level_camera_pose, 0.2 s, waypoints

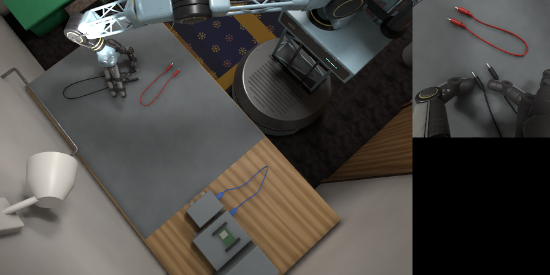R -323 1191 533, 50 84 -23, -29 -9 -95, 24, tips 0 -25 157, 30 125 157, 0 23 160, -30 124 157. Camera 1207, 0 98 20, 100 0 0
R419798383550584477471491405024t500500500i500500500m500500500r500500500

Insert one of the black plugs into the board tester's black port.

R419798383550584477471492405025
